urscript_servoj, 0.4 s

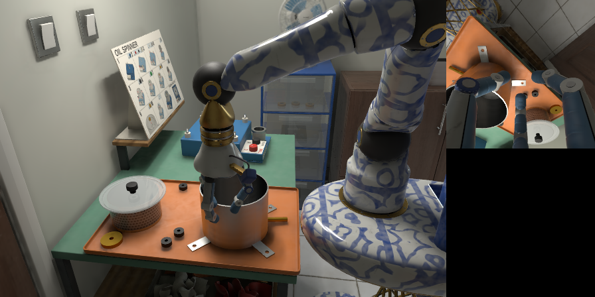R joints -92 32 -76 109 34 67 -13, 398 223 182, 0 0 -100, 96 27 0, 37, tips 0 -26 147, 23 14 147, -23 13 147. Torso joints 451. Base. Camera 274 780 594, 18 -88 -44, -98 -18 -4
servoj([-1.6037, 0.5578, -1.3337, 1.8985, 0.5926, 1.1671, -0.2255])
rq_move(189)
set_thumb([0.000, -0.026, 0.147])
set_index([0.023, 0.014, 0.147])
set_middle([-0.023, 0.013, 0.147])
set_torso([0.451])
set_base([0.000, 0.000, 0.0000])

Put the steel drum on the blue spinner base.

set_base([0.000, -0.051, 0.0018])
